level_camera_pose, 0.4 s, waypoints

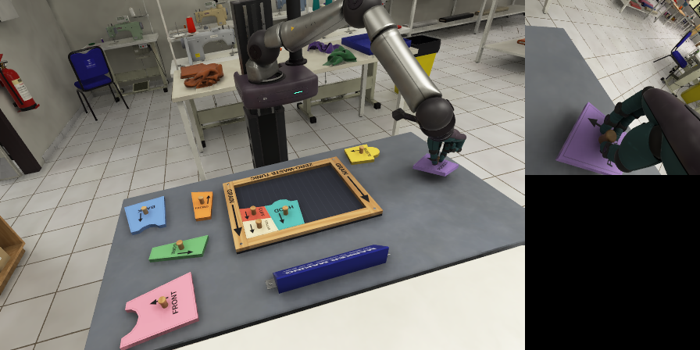R 462 530 726, 8 100 3, 76 -8 65, 6, tips 14 35 124, 25 56 126, 6 56 125, -10 41 58, -22 41 53. Base. Camera 1431, -7 59 81, 99 12 0
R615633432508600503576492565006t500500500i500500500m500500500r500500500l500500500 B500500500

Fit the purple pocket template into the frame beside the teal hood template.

R607624429509600500592491537000t502508498i499496499m500498499r500500499l500500499
